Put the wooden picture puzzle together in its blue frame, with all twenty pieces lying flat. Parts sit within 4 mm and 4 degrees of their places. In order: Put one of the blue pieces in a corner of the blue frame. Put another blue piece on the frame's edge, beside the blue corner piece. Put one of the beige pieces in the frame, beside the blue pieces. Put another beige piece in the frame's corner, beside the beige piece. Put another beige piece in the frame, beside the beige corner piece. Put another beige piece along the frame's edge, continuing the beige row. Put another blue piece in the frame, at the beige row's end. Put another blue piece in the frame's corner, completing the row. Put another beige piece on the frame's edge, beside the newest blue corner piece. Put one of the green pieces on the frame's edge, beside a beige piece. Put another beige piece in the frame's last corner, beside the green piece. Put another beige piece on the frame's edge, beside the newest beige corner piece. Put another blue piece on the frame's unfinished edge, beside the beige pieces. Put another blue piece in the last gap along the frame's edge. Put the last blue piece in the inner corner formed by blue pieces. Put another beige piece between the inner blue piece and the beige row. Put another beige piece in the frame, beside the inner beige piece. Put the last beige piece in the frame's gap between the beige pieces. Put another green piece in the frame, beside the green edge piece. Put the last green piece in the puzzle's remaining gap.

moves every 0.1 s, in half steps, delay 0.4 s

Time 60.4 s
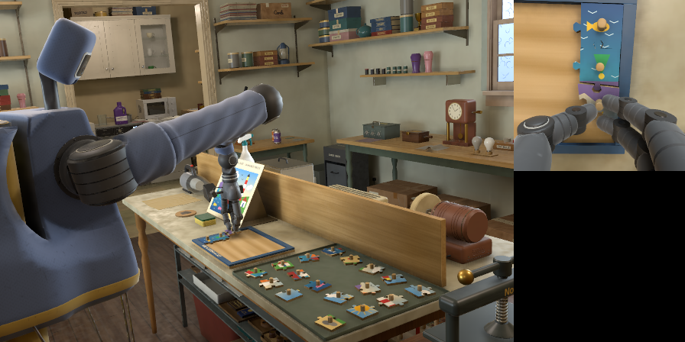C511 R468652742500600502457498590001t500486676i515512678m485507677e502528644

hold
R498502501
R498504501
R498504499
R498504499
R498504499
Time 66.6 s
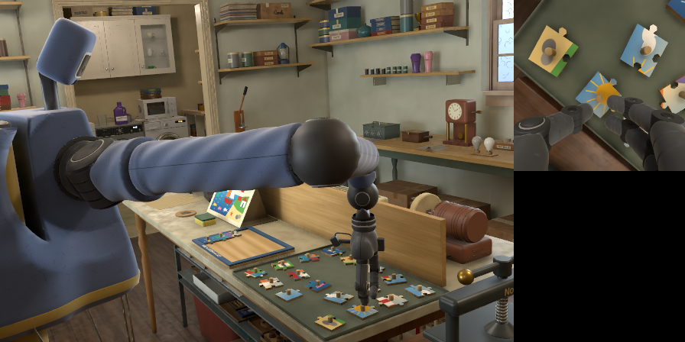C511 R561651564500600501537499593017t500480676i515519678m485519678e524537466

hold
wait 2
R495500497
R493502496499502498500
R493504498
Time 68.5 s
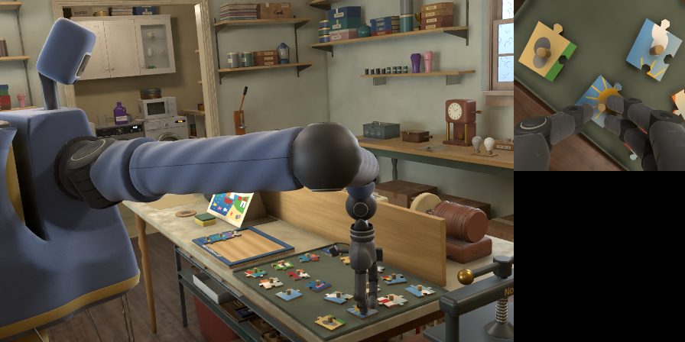C511 R560657564500600500538500593012t500483676i515517678m485516678e525539467

Rt500501500i500498500m500499500
Rt500502499i500494499m500499499
Rt500502498i500492498m500499499
Rt500504498m500497499
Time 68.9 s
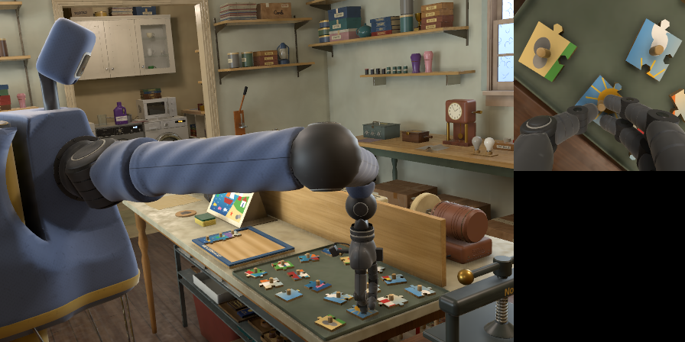C511 R560657564500600500538500593003t500487677i515515678m485511678e525539467

R498494499t500505498
R498488499
R498480501
R496474501
R496472501
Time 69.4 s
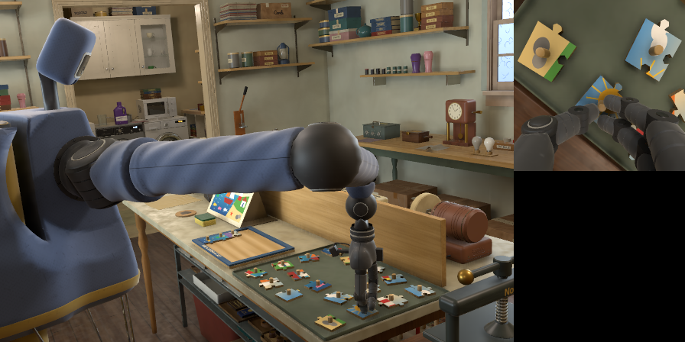C511 R560657564500600501538499593000t500488676i515515678m485508677e525539467

R498474499
R498480499
R496488501
hold
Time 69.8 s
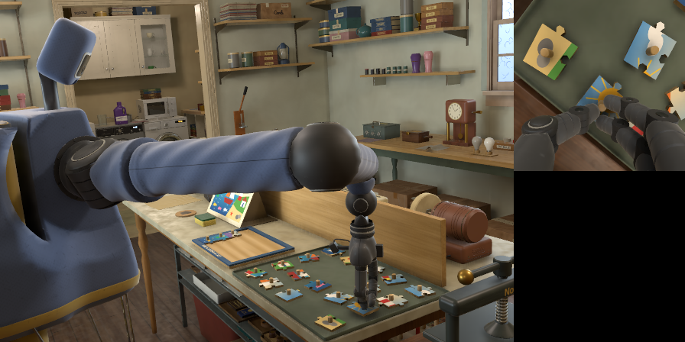C511 R560654564500600501538499593000t500489676i515515678m485506677e524538466

R498496501
R498496501
hold
R496492501e501496502
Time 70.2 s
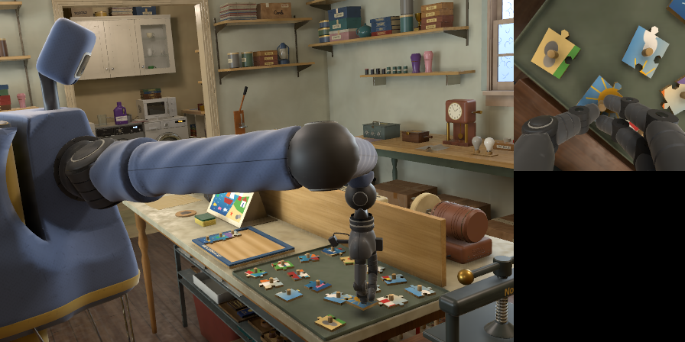C511 R560650564500600501538499593000t500489676i515515678m485506677e524538465

R494478508e501488502
R489460518500498500500
R479446542500494500500
R468440570500486500500
R457444596500472500500e534452574
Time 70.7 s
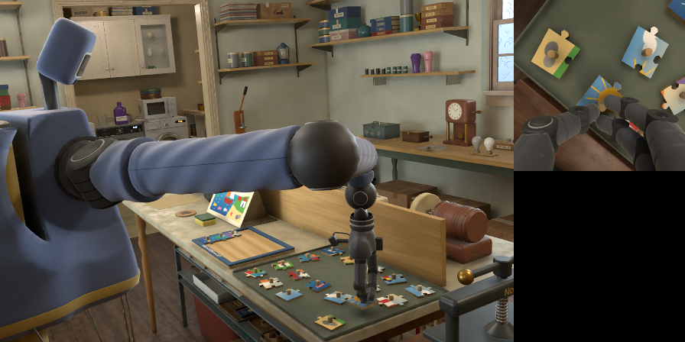C511 R560650564500600501538499593000t500489676i515515678m485506677e524537466

R451452612500458500500e538448589
R449464619500450500500e538450603
R445478620500446500500e537458612
R446486622500440500500e535466613
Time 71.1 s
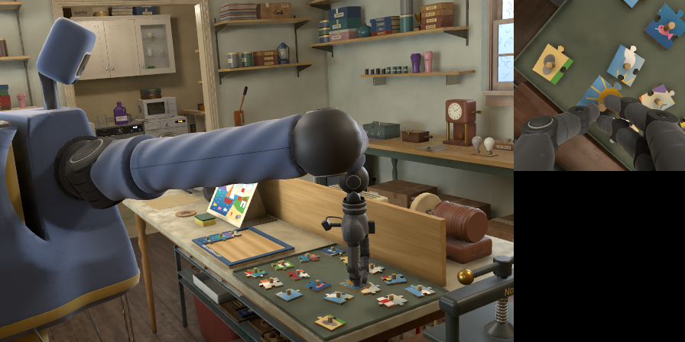C511 R556639573501600501532499595000t500489676i515515678m485506677e527532471

R446494624501434502500e531470620
R444498624502430501500e524476620
R444500624502428501500e518480622
R443500620502428501500e512482621
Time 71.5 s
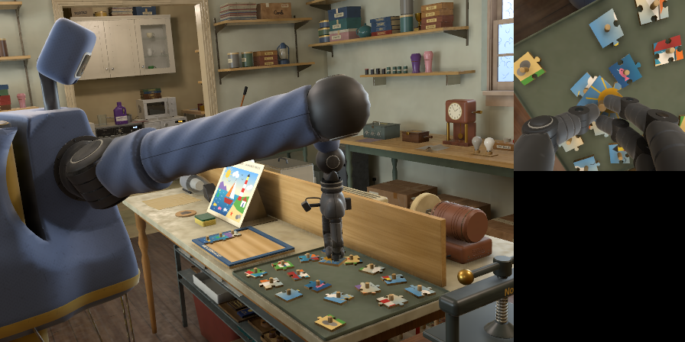C511 R545632599501600500497500600000t500489676i515515678m485506677e535519495

R445498618502428501500e504482624
R446498616502426501500e499484619
R445498614502426501500e493488621
R443498614502428501500e485488623
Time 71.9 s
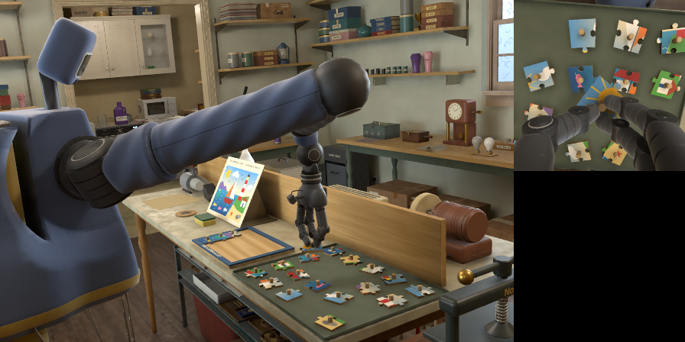C511 R534632626500600500447499585000t500489676i515515678m485506677e541512524

R445496612502428499500t500503499i500493497e480488618
R442494615502426499500e473488622
R443494614502428499500e466488620
R440496617502428501500e458490622
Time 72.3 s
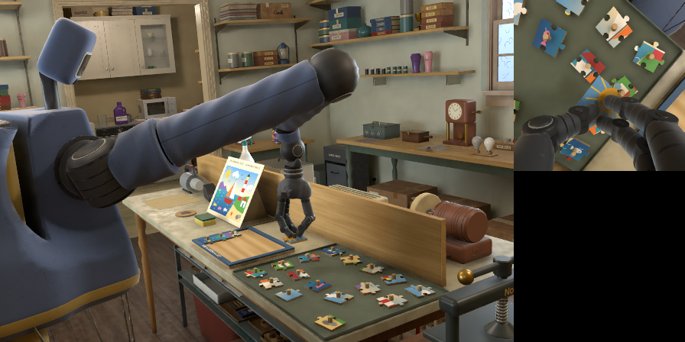C511 R522632653498600500410498543000t500489676i515515678m485506677e540507553

R441498619502430501500e450490623
R440500617502432499500
R440502617502434499500
R442508617502440499500
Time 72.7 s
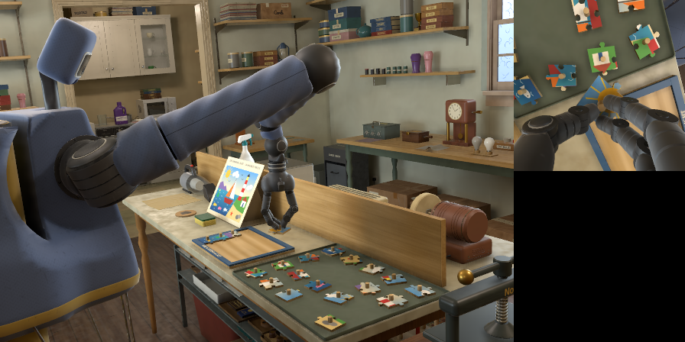C511 R510632678498600499401498489000t500488677i515514678m485506677e534503581

R442514617502446499500e427510617
R443522614502452499500e423516614
R445528614502458499500e421526608
R449536606502472499500
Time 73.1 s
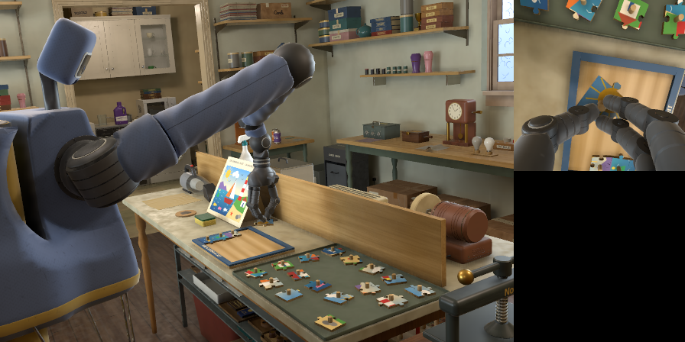C511 R497632704498600498420497440000t500488677i515514678m485506677e521501608

R455542596502486499500
R465546575
R476546555
R488540531
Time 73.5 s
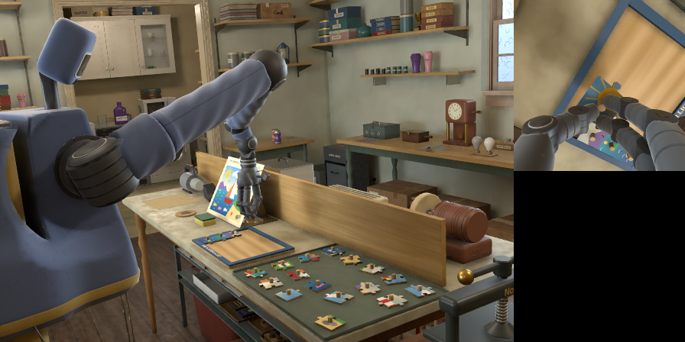C511 R485637730498600497448496415000t500488677i515514678m485506677e503504634

R493528512
R499514502
hold
R499498498
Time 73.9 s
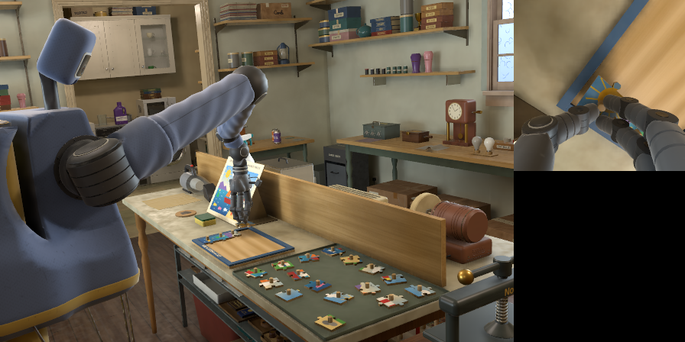C511 R477647747498600496454496411000t500488677i515514678m485506677e491515650

hold
hold
hold
R499498498
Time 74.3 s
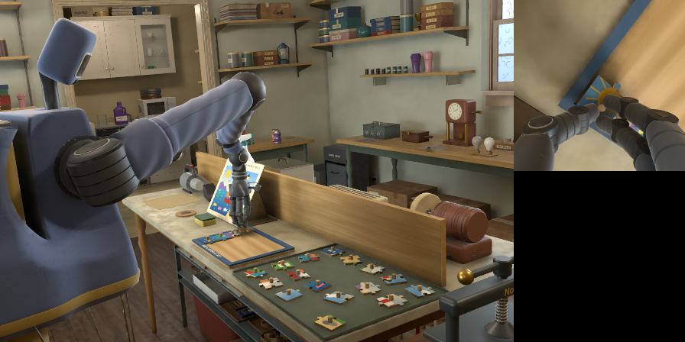C511 R477652749499600497453497412000t500488677i515514678m485506677e490518652

R501498498
hold
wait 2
R498498501
R499498504501504498500
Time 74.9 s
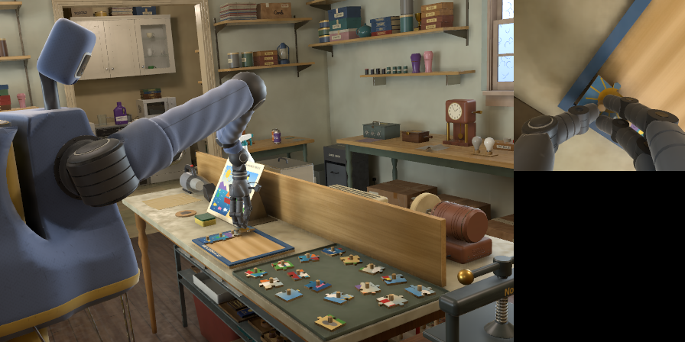C511 R477652749499600497453497412000t500488677i515514678m485506677e490518651

R499500504
R499502502
R498502499
R498502499
R498502499
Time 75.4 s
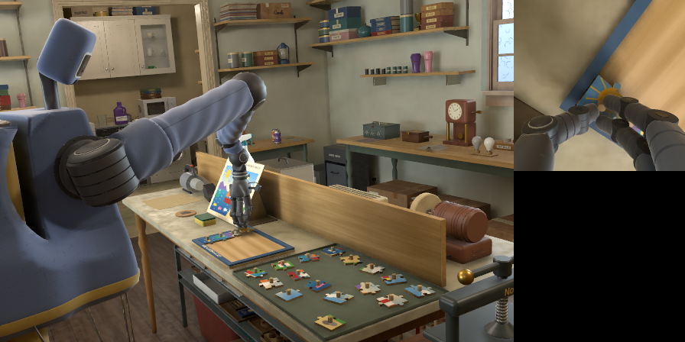C511 R477652750500600498452498413000t500488677i515514678m485506677e490518651

R498502499
R498504499
R498504499
R498504499
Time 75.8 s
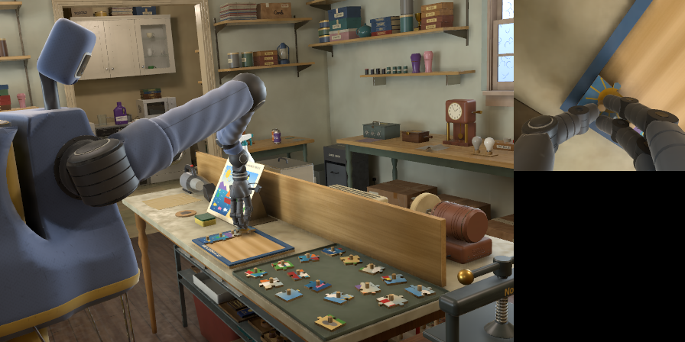C511 R478653750500600498452498413000t500488677i515514678m485506677e490519652

R498506501
R498504501
hold
R498500499
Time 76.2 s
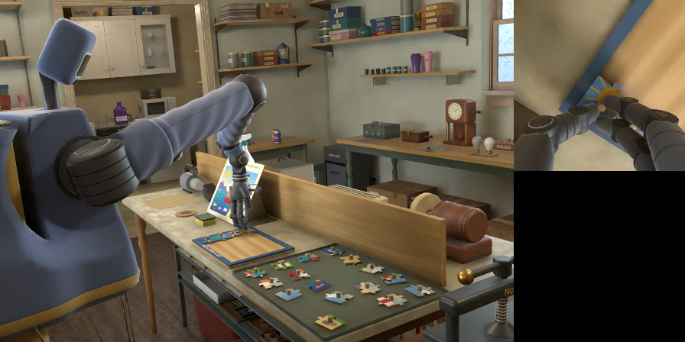C511 R477654750500600498452498413000t500488677i515514678m485506677e490520652

Ri500494498m500501500
Ri500493498
R498502499
R498504499
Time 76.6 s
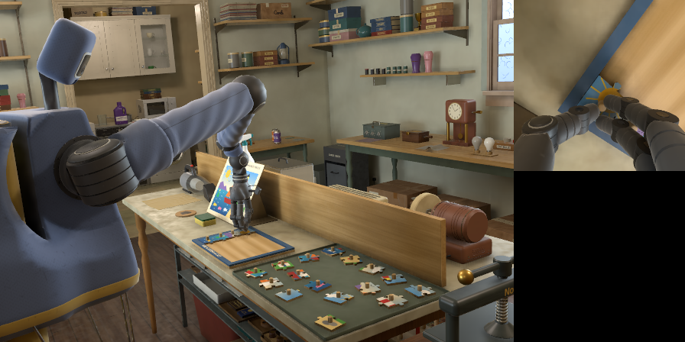C511 R478655750500600498451498413000t500489676i515515678m485506677e490521652

R498506499t500502500i500496499
Rt500499500i500500499
Rt500498500i500502500m500501500
Rt500497500i500503500m500503500
R498502499t500495500i500504500m500505500
R498496499t500491501i500507500m500509500
R499484498t500490502i500508501m500509501
R499466496t500491501i500504500
R505450480500504500500t500497500i500498500e510466483
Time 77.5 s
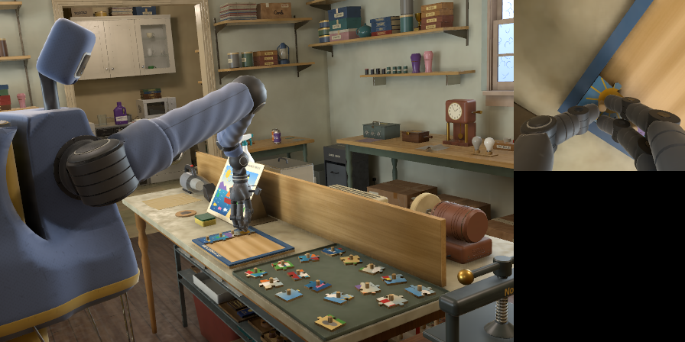C511 R478655750500600498452498413001t500489675i515516678m485508677e490521652

R516438456500508500500t500501500i500496500
R530434431500514500500
R540442409500526500500m500501500
R547452397500538500500
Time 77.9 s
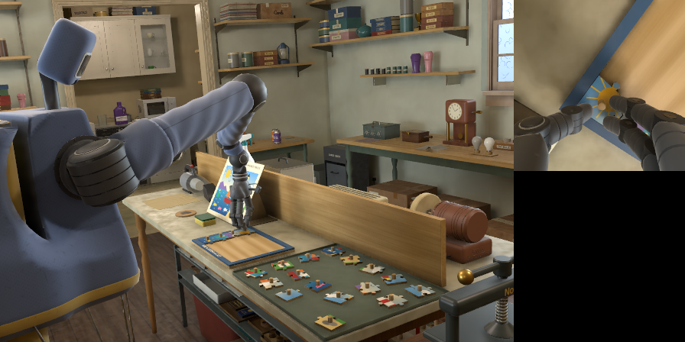C511 R478652750500600498452498413019t500479677i515523678m485517677e491519651

R549464390498546501500e576482403
R549476388498550501500e574492402
R549486388498554501500e571502400
R550492386499558502500e568508397
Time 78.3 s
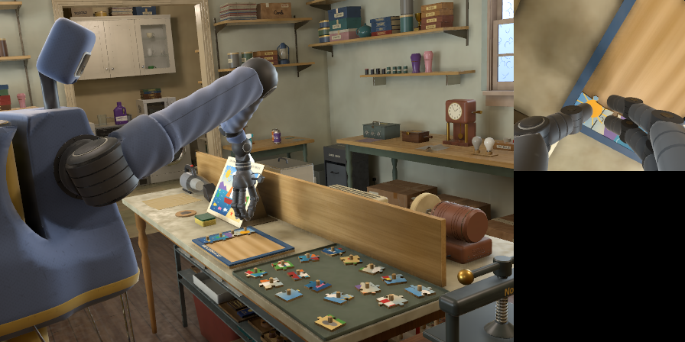C511 R484639736500600499441499419017t500479677i515519678m485518678e502508637

R551496388499562502500e565514394
R551498388498564501500e560518391
R550498386496566501500e553520389
R550498384498566501500e548520384
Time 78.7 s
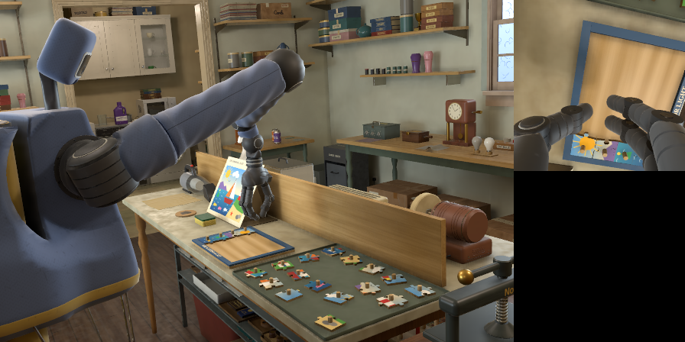C511 R495634711500600500416500446017t500480677i515519678m485519678e519504614

R550496384498566501500e541518382
R550494384498568501500e534518380
R550494386498568501500e529520375
R552494383498566501500e520518375
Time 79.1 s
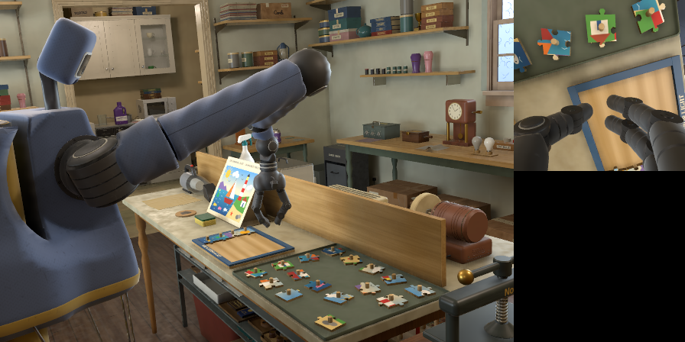C511 R507633686499600500400499492017t500480677i515519678m485519678e532507588

R550496384498562501500e514520375
R548496384498560501500e508522375
R548498384498558501500e501524375
R548500384498554499500e496526376
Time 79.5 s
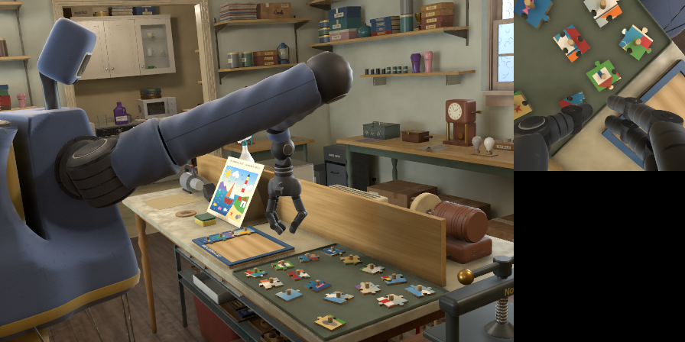C511 R518633660499600501410498543017t500480677i515519678m485519678e540510559

R547506382498552499500e489530376
R546514385498546501500e484534380
R545522389498540501500e481540385
R542532394498532499500e479542398
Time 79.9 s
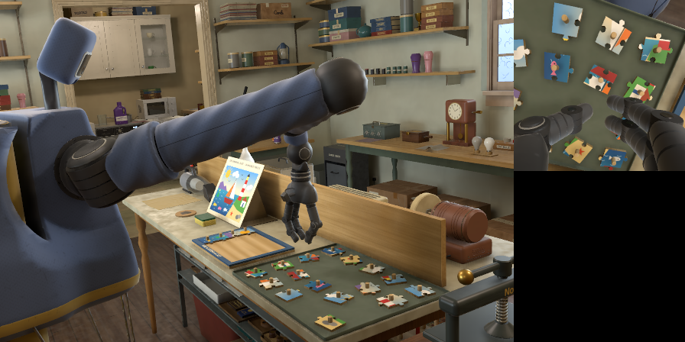C511 R529632634499600502439498579017t500480677i515519678m485519678e542514530

R538538408498518499500e479540414
R530540425e483538432
R523542443499502498500e486534452
R513540465
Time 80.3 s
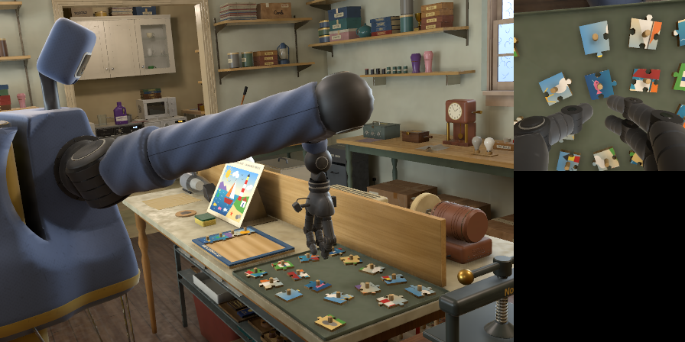C511 R540636608499600502471498596017t500480677i515519678m485519678e539521503

R505532482
R500518494
R498506499
hold
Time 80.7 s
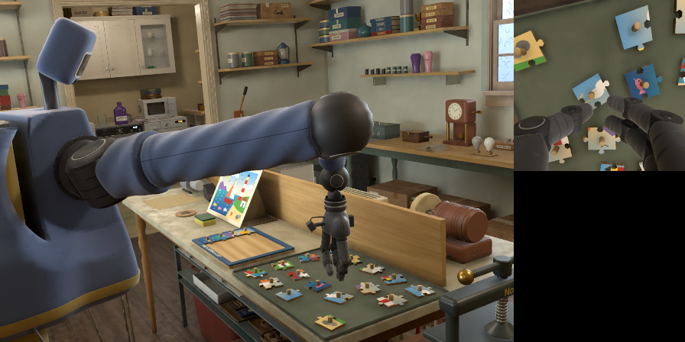C511 R547646590499600501479498598017t500480677i515519678m485519678e535529487

hold
hold
hold
R497496503
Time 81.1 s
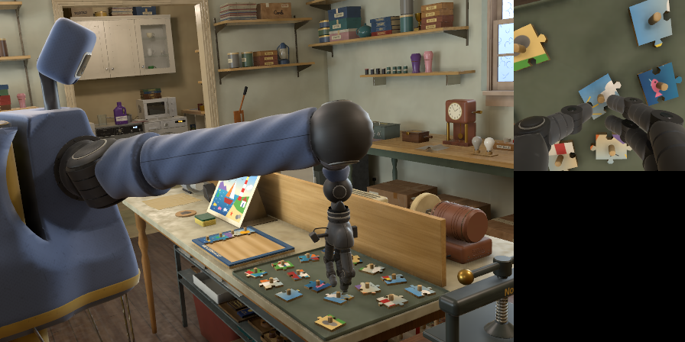C511 R549651588499600501479499598017t500480677i515519678m485519678e534532486

R495496504
R494496502
hold
hold
R498504499
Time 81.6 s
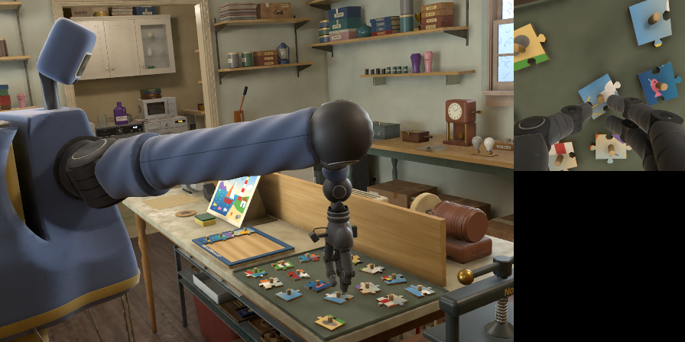C511 R548651588500600501479499598017t500480677i515519678m485519678e534532486

R498510499498498501500
R498516499
R498518501
R498516499
R498512499
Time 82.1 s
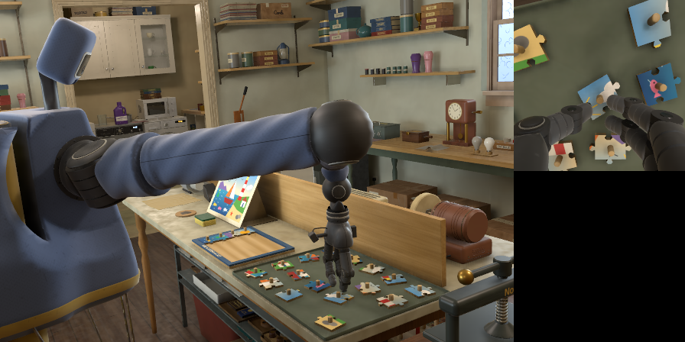C511 R548651588500600501479499598017t500480677i515519678m485519678e534532486

R498506501
R496502501t500504500i500495500m500497501
R496500501t500505500m500496501
Rt500505500i500494500m500495500
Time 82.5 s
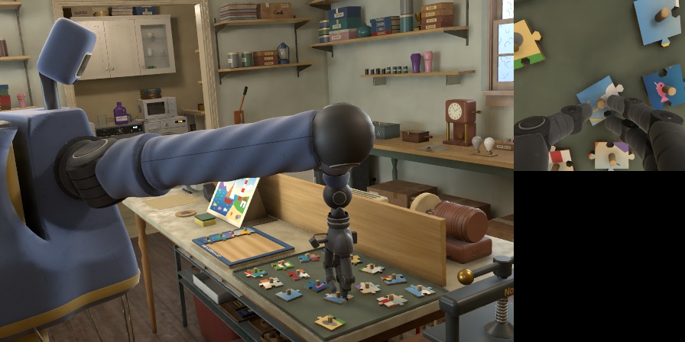C511 R548656587499600500478500598017t500480677i515519678m485519678e535533487

Rt500505500i500498500m500494500
Rt500505500i500500499m500499500
Rt500505500
Rt500505500
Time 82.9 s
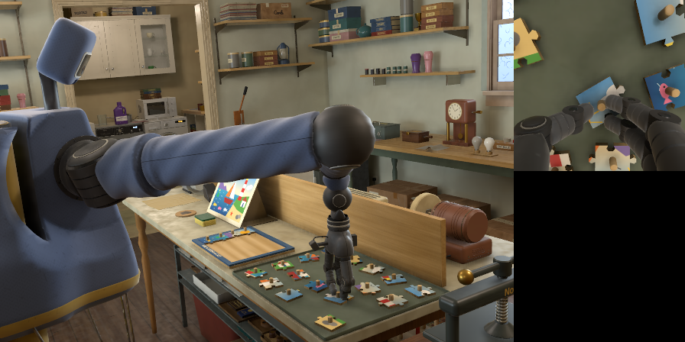C511 R548657587499600500478500598012t500482677i515516678m485517679e535534487

Rt500501499i500497499m500497499
Rt500503498i500493498m500494498
hold
hold
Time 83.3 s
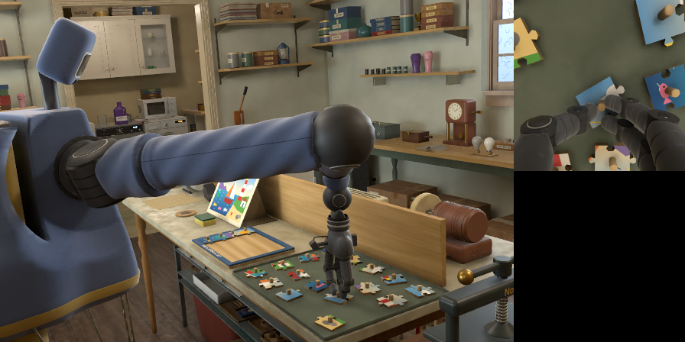C511 R548657587499600500478500598005t500487677i515516678m485514678e535534487

R498494501
R498488501t500502499i500495499
R498480501t500501499i500496499m500501500e496490495
R498472499
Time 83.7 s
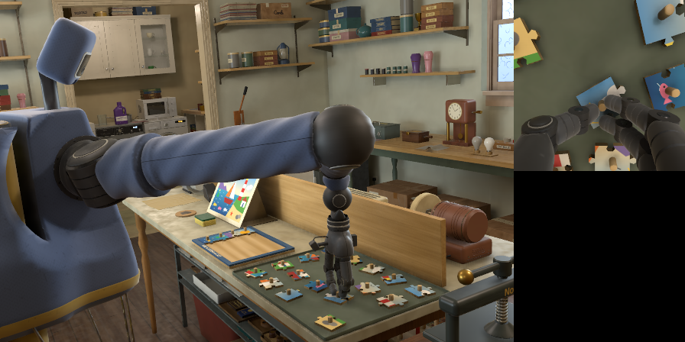C511 R548657588499600500478500598001t500489676i515515678m485510677e535534487

R496470499t500502499
R496476501t500503499
R498482501
R498488501m500499500
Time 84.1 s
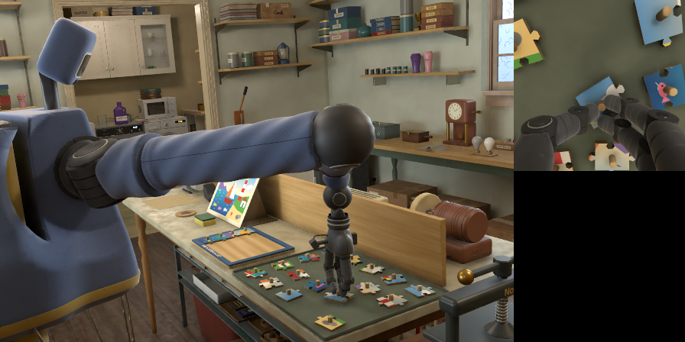C511 R548655588499600500478499598001t500488676i515515678m485509677e535533487

hold
hold
hold
R494478508
